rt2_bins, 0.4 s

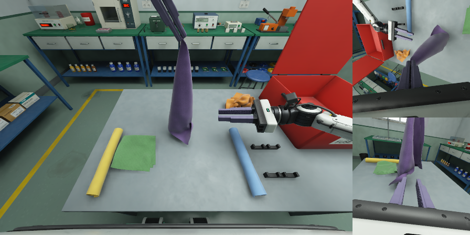R 478 -186 948, 25 93 -26, 97 -26 0, 28. L 494 -9 1223, 19 -54 -82, -12 82 -56, 2. Base. Head 0 48. Camera 149 0 1299, 67 0 -74, 0 -100 0

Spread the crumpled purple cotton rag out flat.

0 128 128 128 128 128 128 198 128 128 128 128 127 127 255 128 128 128 128 128
